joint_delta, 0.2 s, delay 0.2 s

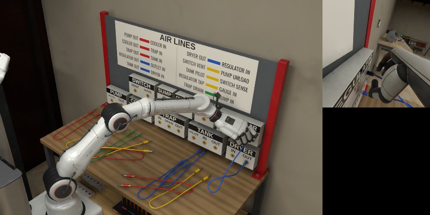R joints 24 41 61 -67 52 86, 797 -463 227, 41 -22 -89, -1 -97 24, 18, tips 24 40 154, 24 96 156, 9 62 105, -14 58 92, -30 56 82. Torso joints 438. Base. Camera -510 -989 1251, 66 53 -53, 62 -78 0

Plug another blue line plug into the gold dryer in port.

R455411665485504612499t500499501i500498500m500500501r500500501l500499502 B500500500
